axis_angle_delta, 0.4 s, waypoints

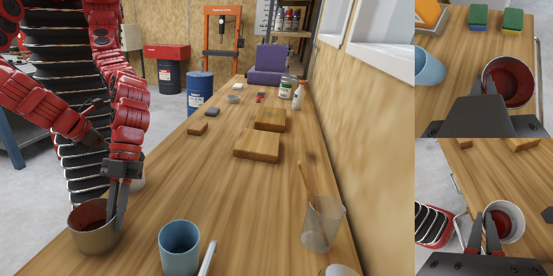R 591 113 83, -16 62 -77, 97 24 0, 7. L 828 58 55, 51 -33 -79, -50 -87 5, 9. Camera 1225 73 442, -79 41 -45, 45 89 2

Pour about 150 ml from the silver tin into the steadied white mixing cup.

right position: 0.0 0.1 0.0; rotation: 0.29 0.95 0.07 0.3; gripper: 3.0
left position: 0.0 0.0 0.0; rotation: -0.55 0.79 0.26 0.1; gripper: 3.2
